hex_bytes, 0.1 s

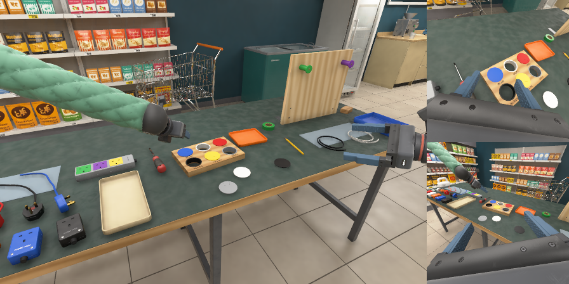R 366 305 535, -80 20 57, 52 -27 81, 110. L -135 400 754, 18 63 76, 97 2 -24, 76. Camera 552, 0 50 87, 100 0 0

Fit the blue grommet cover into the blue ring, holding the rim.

done
